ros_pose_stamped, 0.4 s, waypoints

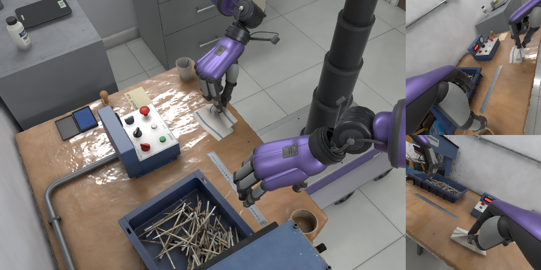R 566 -40 80, 14 25 -96, 98 10 17, 0, tips 22 70 218, 30 90 220, 11 79 109, -18 75 98, -39 74 89. L 632 360 156, 0 0 -100, -82 57 0, 112, tips 26 -13 218, 37 -151 219, 7 -151 219, -22 -152 213, -48 -156 191. Camera 1043 774 1129, -27 -55 -79, -87 50 -5
right_pose: {position: {x: 0.5658, y: -0.0403, z: 0.0800}, orientation: {x: -0.655, y: -0.742, z: -0.142, w: 0.030}}
right_gripper: {position: 0.0000}
right_thumb: {thumb_x: 0.0215, thumb_y: 0.0697, thumb_z: 0.2176}
right_index: {index_x: 0.0298, index_y: 0.0903, index_z: 0.2200}
right_middle: {middle_x: 0.0112, middle_y: 0.0789, middle_z: 0.1092}
right_ring: {ring_x: -0.0179, ring_y: 0.0749, ring_z: 0.0979}
right_little: {little_x: -0.0386, little_y: 0.0737, little_z: 0.0888}
left_pose: {position: {x: 0.6315, y: 0.3598, z: 0.1565}, orientation: {x: 0.464, y: -0.886, z: 0.001, w: 0.001}}
left_gripper: {position: 0.1117}
left_thumb: {thumb_x: 0.0262, thumb_y: -0.0132, thumb_z: 0.2178}
left_index: {index_x: 0.0366, index_y: -0.1509, index_z: 0.2195}
left_middle: {middle_x: 0.0072, middle_y: -0.1513, middle_z: 0.2192}
left_ring: {ring_x: -0.0216, ring_y: -0.1524, ring_z: 0.2127}
left_little: {little_x: -0.0477, little_y: -0.1559, little_z: 0.1910}

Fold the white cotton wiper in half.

right_pose: {position: {x: 0.5257, y: -0.0511, z: 0.0647}, orientation: {x: -0.640, y: -0.738, z: -0.212, w: -0.038}}
right_thumb: {thumb_x: 0.0309, thumb_y: 0.1076, thumb_z: 0.2025}
right_index: {index_x: 0.0361, index_y: 0.0523, index_z: 0.2025}
right_middle: {middle_x: 0.0113, middle_y: 0.0783, middle_z: 0.1095}
right_ring: {ring_x: -0.0184, ring_y: 0.0751, ring_z: 0.0975}
right_little: {little_x: -0.0377, little_y: 0.0736, little_z: 0.0888}
left_pose: {position: {x: 0.6315, y: 0.3597, z: 0.1568}, orientation: {x: 0.464, y: -0.886, z: 0.001, w: 0.001}}
left_gripper: {position: 0.1121}
left_thumb: {thumb_x: 0.0263, thumb_y: -0.0126, thumb_z: 0.2178}
left_index: {index_x: 0.0366, index_y: -0.1512, index_z: 0.2195}
left_middle: {middle_x: 0.0071, middle_y: -0.1512, middle_z: 0.2192}
left_ring: {ring_x: -0.0217, ring_y: -0.1526, ring_z: 0.2127}
left_little: {little_x: -0.0479, little_y: -0.1564, little_z: 0.1909}
